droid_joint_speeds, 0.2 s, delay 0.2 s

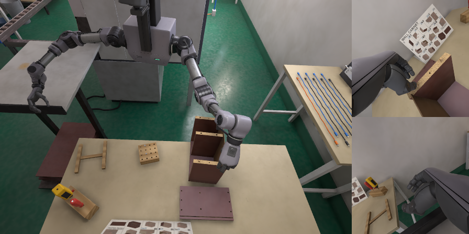R joints -11 82 76 152 -34 -8, 503 -575 986, 41 77 -50, 88 -47 0, 42, tips 15 18 125, 23 76 126, 5 76 125, -13 76 122, -34 76 109. L joints 64 29 55 31 -87 -24, 676 523 1070, 0 0 -100, -99 16 0, 16, tips 15 -32 124, 22 -63 126, 5 -62 125, -11 -40 66, -27 -38 59. Torso joints 432. Base. Camera 1047 360 1855, -60 -10 -79, -20 98 3

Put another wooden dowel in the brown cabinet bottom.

[0.00, 0.01, -0.01, 0.01, 0.00, -0.01, 0.56, 0.000, 0.000, 0.000, 0.000, 0.000, 0.000, 0.000, 0.000, 0.000, 0.000, 0.000, 0.000, 0.000, 0.000, 0.000, -0.04, 0.00, 0.01, 0.01, 0.04, 0.00, 0.83, 0.000, 0.000, 0.000, 0.000, 0.000, 0.000, 0.000, 0.000, 0.000, 0.000, 0.000, 0.000, 0.000, 0.000, 0.000, -0.001, 0.000, 0.000, 0.00]
